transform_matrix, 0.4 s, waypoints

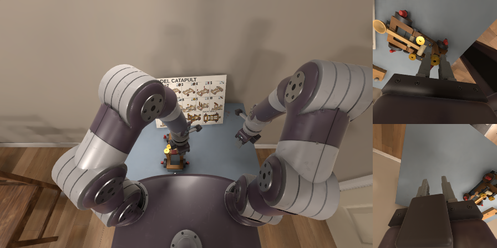R 315 -258 174, 0 0 -100, -58 82 0, 34. L 288 24 143, 0 0 -100, -93 -36 0, 23. Base. Head 0 57. Camera 11 -1 811, 54 0 -84, 0 -100 0
right matrix: -0.816 -0.578 -0.004 0.315 -0.578 0.816 -0.002 -0.258 0.004 0.001 -1.000 0.174; gripper: 0.034
left matrix: 0.360 -0.933 0.001 0.288 -0.933 -0.360 0.001 0.024 -0.001 -0.001 -1.000 0.143; gripper: 0.023
base: 0.000 0.000 0.000
head: 0.000 1.001

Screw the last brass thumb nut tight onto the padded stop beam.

right matrix: -0.816 -0.578 0.000 0.315 -0.578 0.816 -0.003 -0.258 0.002 -0.003 -1.000 0.174
left matrix: -0.388 -0.922 0.001 0.288 -0.922 0.388 -0.001 0.024 0.000 -0.002 -1.000 0.143; gripper: 0.000
base: 0.000 -0.001 0.000
